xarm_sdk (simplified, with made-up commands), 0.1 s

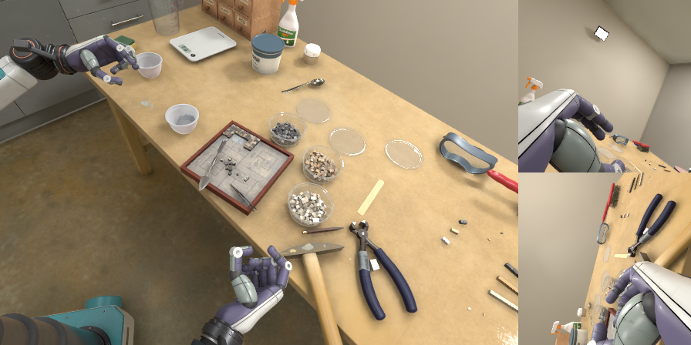R 551 40 177, 11 97 24, 91 0 -41, 13, tips 17 25 104, 17 70 105, 7 36 87, -9 32 79, -19 32 71. L 316 464 233, 70 -68 -21, -69 -58 -43, 36, tips 15 -19 122, 23 -71 123, 6 -68 123, -9 -32 78, -19 -32 71. Camera 477 -132 635, 18 56 -81, 98 -18 9
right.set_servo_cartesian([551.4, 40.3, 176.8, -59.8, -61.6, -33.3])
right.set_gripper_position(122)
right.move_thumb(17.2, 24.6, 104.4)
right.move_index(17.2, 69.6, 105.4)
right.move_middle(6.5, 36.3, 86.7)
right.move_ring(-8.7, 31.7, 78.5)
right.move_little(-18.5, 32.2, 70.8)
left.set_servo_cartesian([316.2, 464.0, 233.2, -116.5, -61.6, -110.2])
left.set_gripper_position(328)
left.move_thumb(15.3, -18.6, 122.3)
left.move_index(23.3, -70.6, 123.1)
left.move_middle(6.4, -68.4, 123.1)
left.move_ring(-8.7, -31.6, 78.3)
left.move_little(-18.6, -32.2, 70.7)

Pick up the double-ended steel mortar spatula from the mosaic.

right.set_servo_cartesian([534.1, 65.1, 161.9, -65.5, -52.5, -29.1])
right.set_gripper_position(19)
right.move_thumb(17.2, 33.9, 103.6)
right.move_index(17.4, 64.9, 104.5)
right.move_middle(6.5, 36.2, 87.0)
right.move_ring(-8.8, 31.6, 78.2)
right.move_little(-17.8, 32.3, 70.6)
left.set_servo_cartesian([328.2, 457.2, 226.9, -122.6, -54.2, -107.0])
left.set_gripper_position(228)
left.move_thumb(15.3, -25.6, 122.3)
left.move_index(23.3, -65.7, 123.1)
left.move_middle(6.4, -64.0, 123.1)
left.move_ring(-9.0, -31.5, 78.6)
left.move_little(-17.9, -32.2, 70.8)
